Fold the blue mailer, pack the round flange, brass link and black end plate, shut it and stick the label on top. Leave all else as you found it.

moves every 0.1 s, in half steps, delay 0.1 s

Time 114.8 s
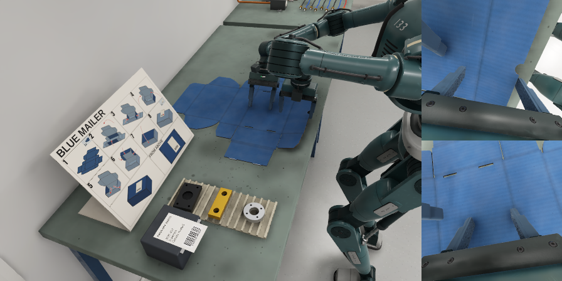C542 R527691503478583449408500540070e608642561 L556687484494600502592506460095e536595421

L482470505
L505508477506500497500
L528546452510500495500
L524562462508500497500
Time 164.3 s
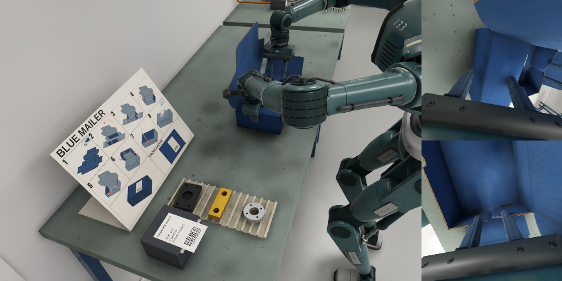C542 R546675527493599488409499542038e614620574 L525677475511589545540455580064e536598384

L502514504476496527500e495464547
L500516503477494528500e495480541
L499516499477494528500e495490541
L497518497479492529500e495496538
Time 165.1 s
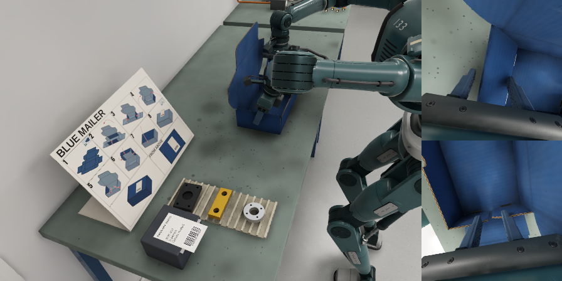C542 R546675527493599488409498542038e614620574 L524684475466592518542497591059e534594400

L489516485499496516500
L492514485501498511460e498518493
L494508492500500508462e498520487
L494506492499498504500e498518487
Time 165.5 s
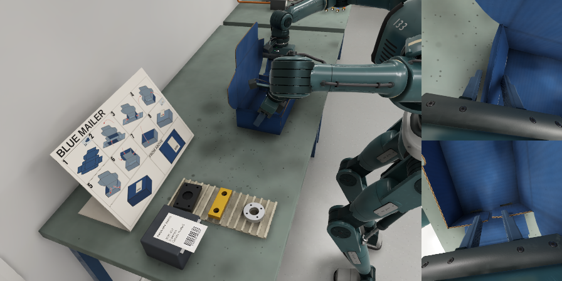C542 R546675527493599487409499542039e614620574 L524686473459589520542499591025e534598399

L494504492499498501472
L497504494
hold
hold
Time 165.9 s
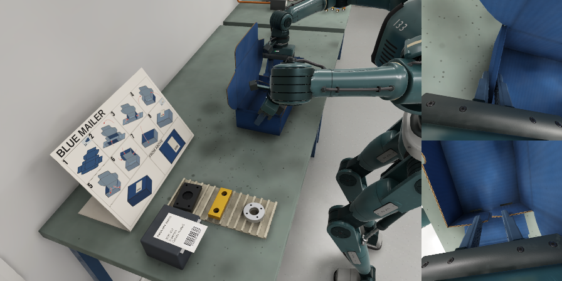C542 R546675527493599487409499541039e614620574 L523686472458589519541499591010e534599398

hold
hold
hold
hold
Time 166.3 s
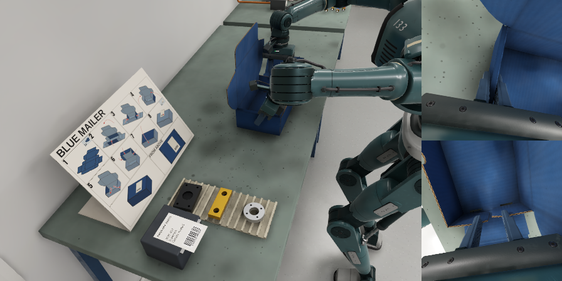C542 R546675527493599487409499541039e614620574 L523686472458589519541500591009e534599398

hold
hold
hold
L500506506497498500510
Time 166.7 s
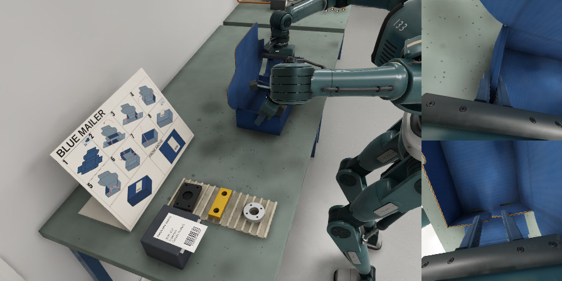C542 R546675527493599487409499541039e614620574 L523686472458589519542500591008e534599398

L500510506497496500500
L499520504497496500500
L497526500497498500500
L499528499
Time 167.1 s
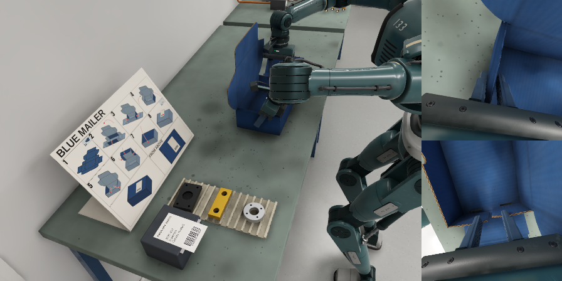C542 R546675527493599487409499542038e614620574 L523689472458589517540502592018e533601401

L499528499500500500481
L499522499
L499524499499500499500
hold
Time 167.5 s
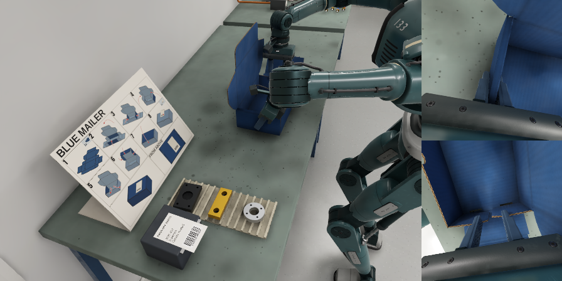C542 R546675527493599488409498542038e614620574 L523691472458589518541501591009e533602400

hold
hold
hold
L502524504
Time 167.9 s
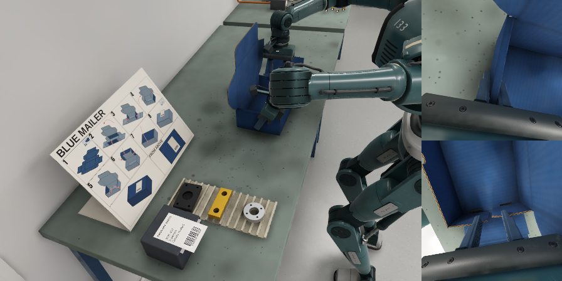C542 R546675527492599488409498542038e614620574 L523691472458589518541501591008e533602400

hold
hold
L502530504500498500509
L502536504501500499500
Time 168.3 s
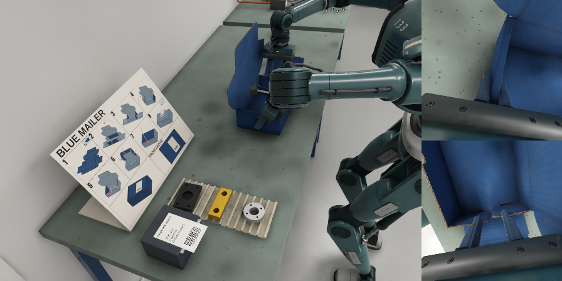C542 R546675527492599488409498542038e614620574 L523691472458589518541501591009e533603399

L502534504501500499509
L499532504
L499530504
hold
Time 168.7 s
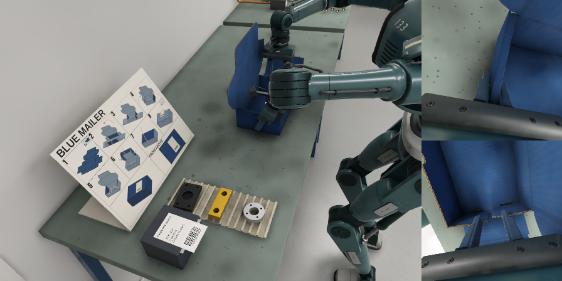C542 R546675527492599487409498542038e614620574 L523692472460590518541500591010e533603399

hold
hold
hold
L499530504502500504510
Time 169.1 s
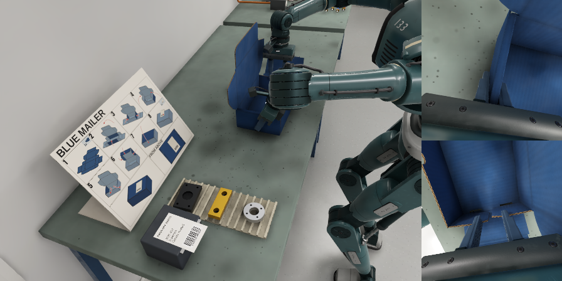C542 R546675527492599487409498542038e614620574 L523692472460590518541500591010e533603399

L499530504502500504506
hold
hold
hold
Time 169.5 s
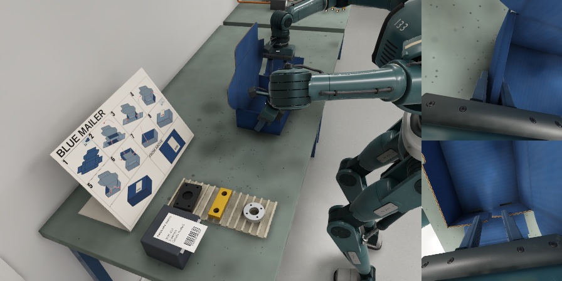C542 R546675527492599488409498542039e614620574 L523692472461590519541499591016e533603399

hold
L496518502496498507495
L497510500495496509484e498500520
L496510502
L496512504
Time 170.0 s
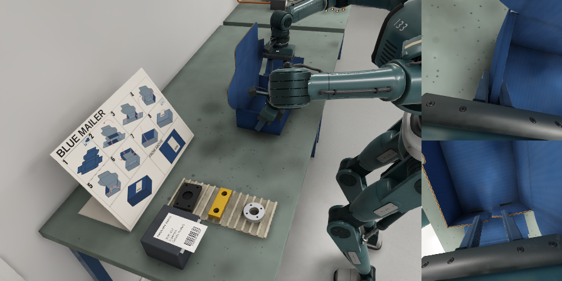C542 R546675527493599488409499542038e614620574 L524692472461590517541501591009e533602400

hold
hold
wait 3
L494520503502500507509
L494526503503500506500
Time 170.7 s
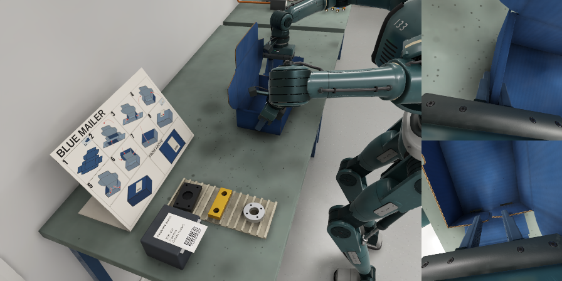C542 R546675527493599488409499542038e614620574 L524692472461590517541501591009e533602400

L494528503504500504500
L497528503503502503509
hold
L496528502
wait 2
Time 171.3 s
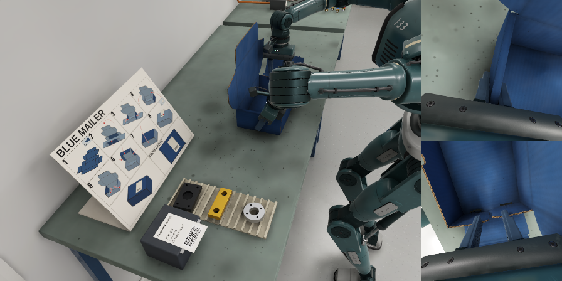C542 R546675527492599488409498542038e614620574 L523692472460590517541500591010e533603400

hold
L496528502503500503510
L496528502503500503506
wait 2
L494528500
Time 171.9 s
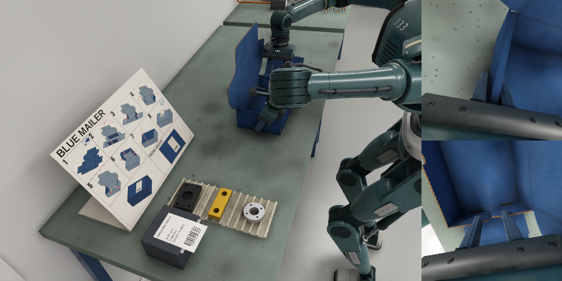C542 R546675527492599488409498542038e614620574 L524692472461590518541499591016e533603400

hold
L494528500
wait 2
R501488501500500497512
R501460501498502496528
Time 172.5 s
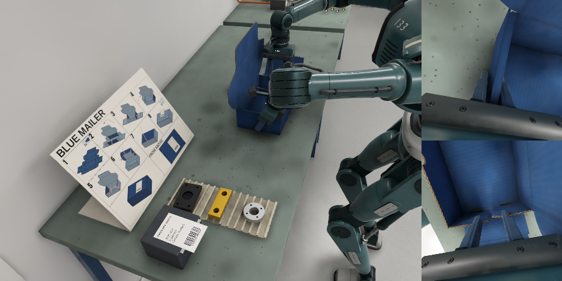C542 R546675527493599488409499542038e614619574 L524692472461590519541499591016e533603399

R500446508494516495500
R505452515491530492500
R508458518490536491500
R508458518487536491500e522482515
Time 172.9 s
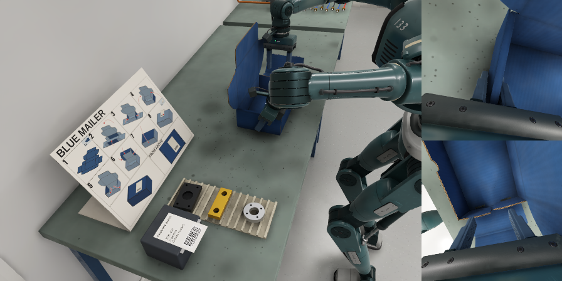C542 R548664529495599484417505555066e616615576 L524692472461590519541499591016e533603399

R509462519487536491500e522480515
R511466524487536491500
R513470528487534491500
R513474531488534489500
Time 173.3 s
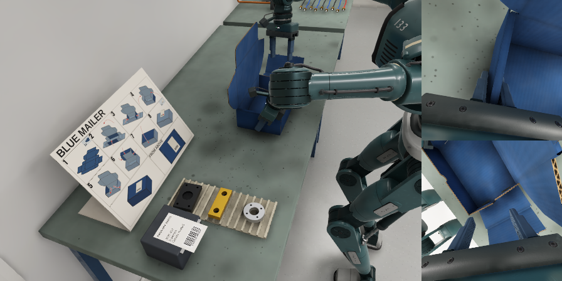C542 R551655533495597475435516574066e622612580 L524692472461590519541499591016e533603399

R514480535488536489500
R515484540488536492500
R516492542488534492500
R516498542487534491500
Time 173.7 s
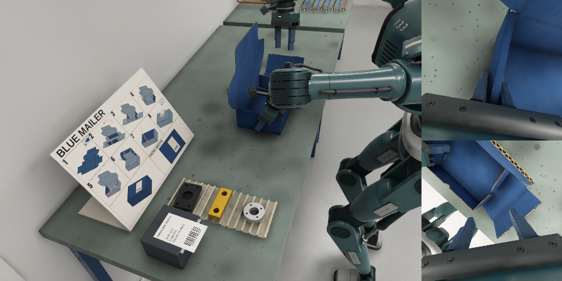C542 R556650541493594467458527587066e630612583 L524692472461590519541499591016e533603399

R513504542487536491500
R512508541488536489500
R512516541488534489500
R512522538488534492500
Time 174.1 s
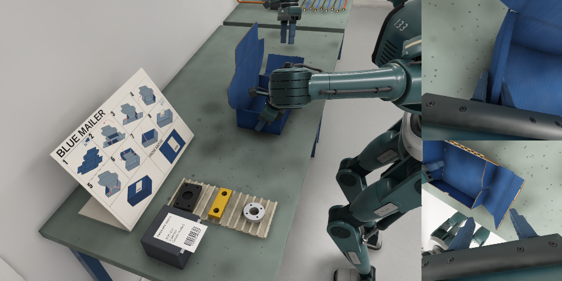C542 R559651550490591460485538591066e639614586 L524692472461590519541499591016e533603399

R510528536488536492500
R510530536487536491500e537502507
R509534538487534491500
R509534538488534492500
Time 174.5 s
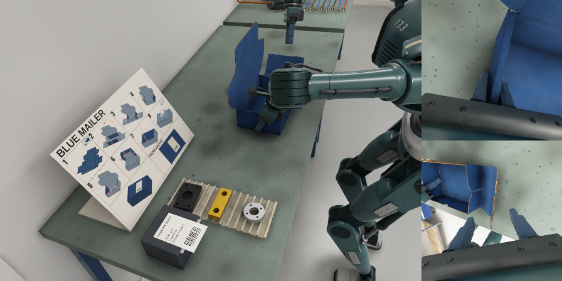C542 R563656558484588455512547587066e647615587 L524692472461590519541499591016e533603399

R510536536490536491500
R509532532490534491500
R504520522493520493500
R499508510
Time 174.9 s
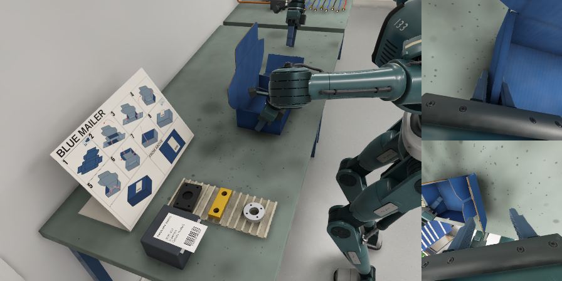C542 R565663565478585452536553577066e652617587 L524692472461590519541499591016e533603399

R496504502500500500500
hold
R496506499
R494526492494500503500
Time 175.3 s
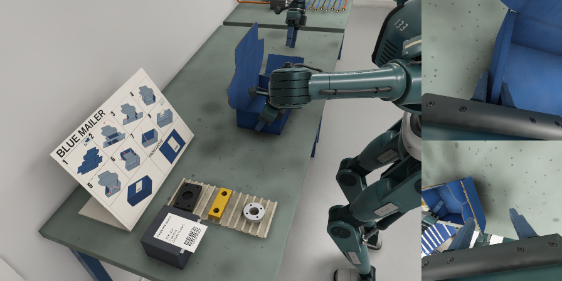C542 R565663566477585452537553576066e652617587 L524692472461590519541499591016e533603399

R488548484489500503500
R486556482487500505500
R483552477486500506512
R477530460483500506500
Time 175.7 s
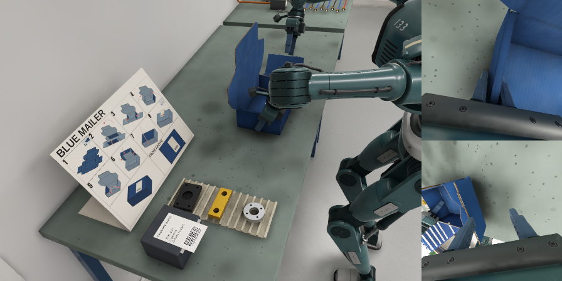C542 R563673562475580446535560572067e651622587 L524692472461590519541499591016e533603399

R468504441481500509500
R464492432479500511500
R464492429478500509505e478516494
R466494431479500508500e478512494
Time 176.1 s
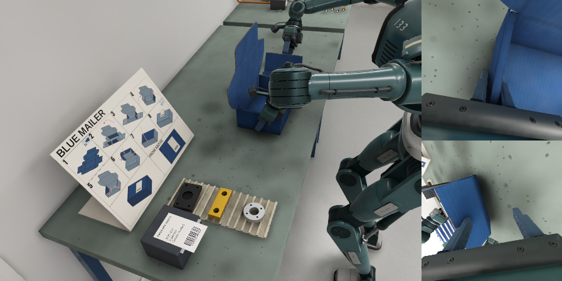C542 R557673549469569434529572562083e647626586 L524692472461590519541499591016e533603400

R466496431483500506489
R466500431496500502500
R464502432510500495484
R471504443524500492500
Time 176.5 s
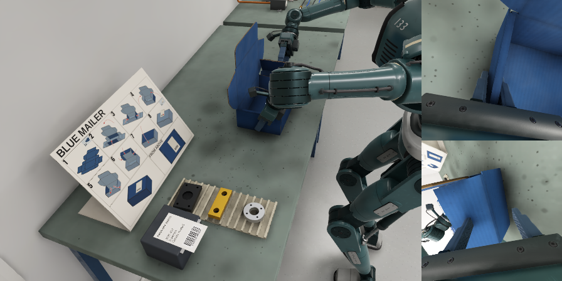C542 R550672534467563430527578557068e640628584 L524692472461590519541499591016e533603400

R477508457534500490500
R482510472536502490500
R488510484538502491500e453464489
R492510490538502494500e460460490
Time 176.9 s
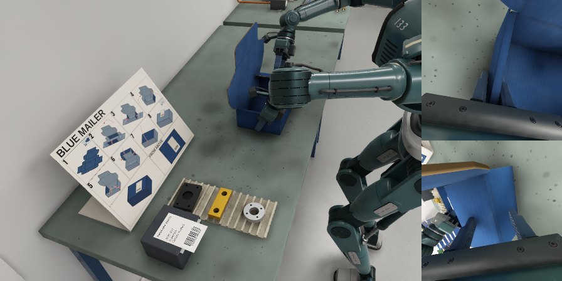C542 R545673525472580448533559573064e629621582 L524692472461590519541499591016e533603400

R494512495538502497495e464468489
R494514497538502500500
R494518497538504500500
R497518500540506501500
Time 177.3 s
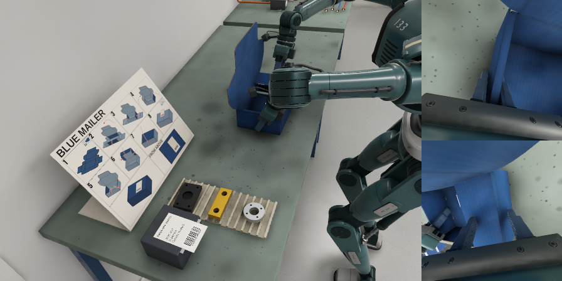C542 R545675524472592474536535587059e621615579 L524692472461590519541499591016e533603400

R497520503538506503500
R499524504537508504500
R497526506534508507460
R499524510527506509460
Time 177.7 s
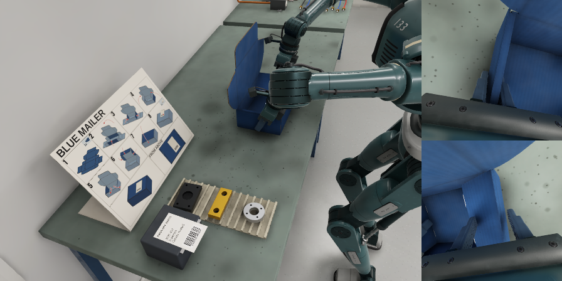C542 R545679524469595503540510591059e613613574 L524692472461590519541499591016e533603400

R502520513520504510460
R504518517515502511460
R502514515510502509468
R502510513506502505500
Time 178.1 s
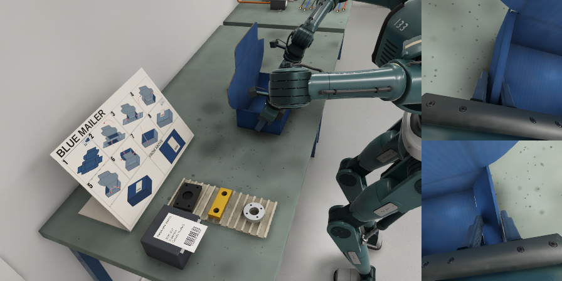C542 R546683526461591517542501591027e612615574 L524692472461590519541499591016e533603400

R502510510503500503500e506496505
R499510504
hold
hold
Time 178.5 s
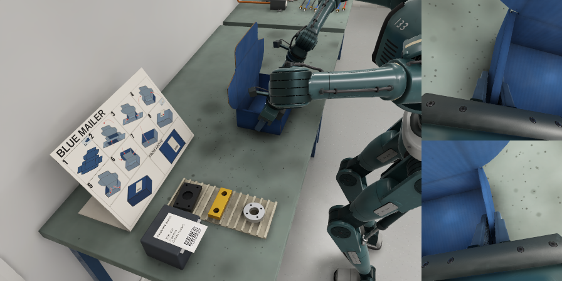C542 R546683527458589519543501590012e613614574 L524692472461590519541499591016e533603400

R497508500500500497494
hold
hold
hold
